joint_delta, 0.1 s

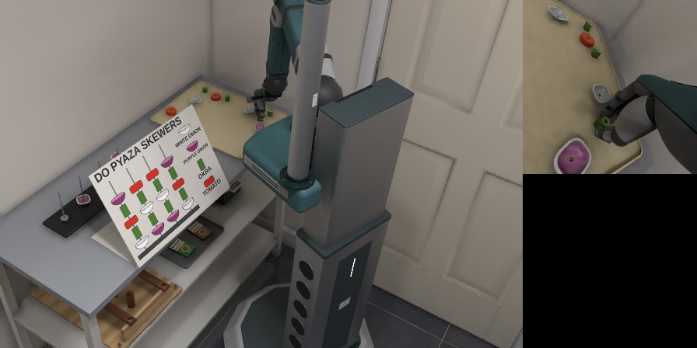R joints 25 61 111 -29 0, 533 -205 27, 0 0 -100, 90 -43 0, 15, tips 15 28 124, 21 59 126, 4 58 126. Torso joints 767. Base. Camera -851 987 1345, 56 -50 -66, -63 -78 5

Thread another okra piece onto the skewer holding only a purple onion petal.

R500500500500500496t501502500i500496499m500499500 B500500500
